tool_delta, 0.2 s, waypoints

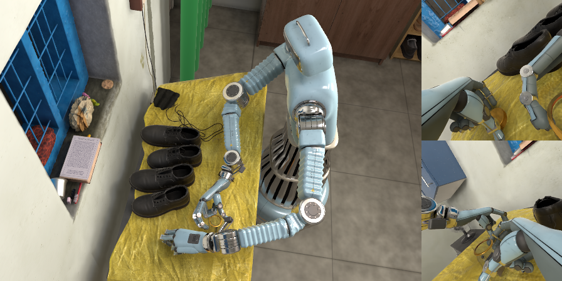R 118 1423 571, 41 37 -83, -90 0 -44, 68, tips 16 47 128, 25 131 128, 7 131 127, -9 63 72, -21 61 62. L -6 1451 493, 0 100 0, 98 0 -22, 61, tips 16 -50 128, 26 -128 127, 7 -128 127, -9 -63 72, -20 -61 62. Camera 2195, 6 84 54, 100 -7 0

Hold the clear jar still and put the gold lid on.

R498500508500500500491t500505500i500496500m500495500r500500500l500500500 L499500506500500500491t500496500i500505500m500505500r500500500l501500500
